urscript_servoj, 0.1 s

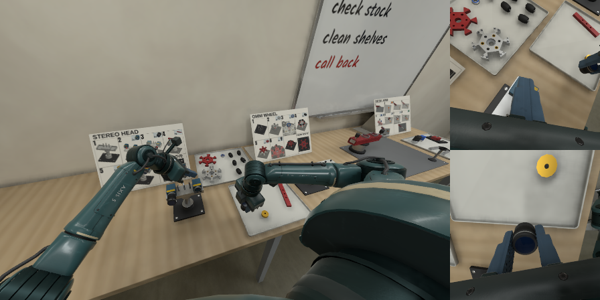R joints 34 69 -55 123 55 -80 -36, 371 -308 81, 17 -5 -98, -98 4 -17, 30. L joints 57 -6 -49 65 -118 71 -33, 532 -169 189, 9 -67 -74, -99 -13 0, 0. Torso joints 448. Base. Camera 104 -47 594, 70 -44 -56, -53 -85 0
servoj([0.5933, 1.2075, -0.9666, 2.1536, 0.9650, -1.3938, -0.6317]) # right
rq_move(186) # right
servoj([0.9943, -0.1006, -0.8592, 1.1265, -2.0618, 1.2428, -0.5807]) # left
rq_move(255) # left
set_torso([0.448])
set_base([0.000, 0.000, 0.0000])

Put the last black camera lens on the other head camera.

servoj([0.6305, 1.1852, -1.0045, 2.2851, 0.7337, -1.4266, -0.7302]) # right
rq_move(254) # right
servoj([0.9943, -0.1003, -0.8593, 1.1275, -2.0623, 1.2430, -0.5798]) # left
rq_move(254) # left
set_base([0.000, 0.000, 0.0001])
